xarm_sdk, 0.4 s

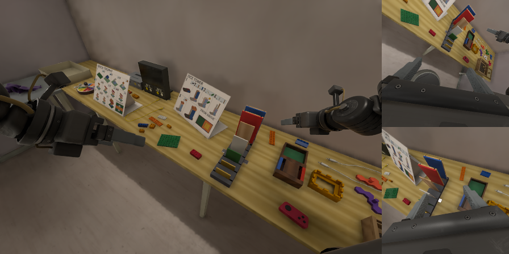R 477 -475 339, 70 -13 -71, -18 -98 0, 84. L 384 99 449, 30 -60 -74, -51 -76 41, 110. Base. Camera 134 -15 698, 73 -13 -67, -18 -98 0
right.set_servo_cartesian([476.6, -475.3, 338.8, -179.7, -45.1, -10.7])
right.set_gripper_position(649)
left.set_servo_cartesian([384.3, 99.1, 448.6, 151.2, -32.3, -17.6])
left.set_gripper_position(850)
base.move(0.0, 0.0, 0.0)

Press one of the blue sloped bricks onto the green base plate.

right.set_servo_cartesian([475.0, -475.5, 339.5, -179.6, -45.2, -10.8])
left.set_servo_cartesian([382.4, 98.8, 449.1, 151.3, -32.4, -17.7])
base.move(100.6, -1.6, -1.8)
